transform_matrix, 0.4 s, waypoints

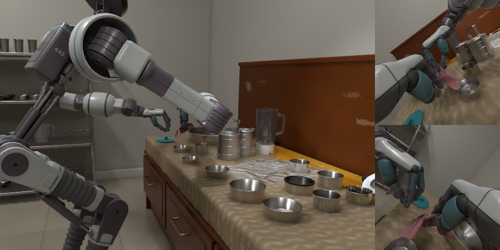R 769 225 713, 17 39 -91, 35 84 42, 0, tips 20 40 152, 30 56 153, 6 55 151. L 681 280 685, 48 -19 -86, -79 33 -52, 0, tips 19 -50 151, 32 -65 155, 5 -65 155. Base. Camera -407 -1282 1012, 62 77 -16, 78 -62 1
right matrix: -0.920 0.352 0.172 0.769 0.392 0.835 0.386 0.225 -0.007 0.423 -0.906 0.713; gripper: 0.000; thumb: 0.020 0.040 0.152; index: 0.030 0.056 0.153; middle: 0.006 0.055 0.151
left matrix: -0.379 -0.792 0.479 0.681 -0.925 0.326 -0.193 0.280 -0.003 -0.517 -0.856 0.685; gripper: 0.000; thumb: 0.019 -0.050 0.151; index: 0.032 -0.065 0.155; middle: 0.005 -0.065 0.155
base: 0.000 0.000 0.000

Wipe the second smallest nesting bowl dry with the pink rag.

right matrix: -0.920 0.354 0.168 0.768 0.392 0.838 0.379 0.224 -0.006 0.415 -0.910 0.712; thumb: 0.024 0.063 0.144; index: 0.029 0.043 0.146; middle: 0.007 0.052 0.149
left matrix: -0.379 -0.791 0.479 0.680 -0.925 0.326 -0.194 0.277 -0.003 -0.517 -0.856 0.683; thumb: 0.023 -0.075 0.141; index: 0.030 -0.048 0.147; middle: 0.006 -0.056 0.150
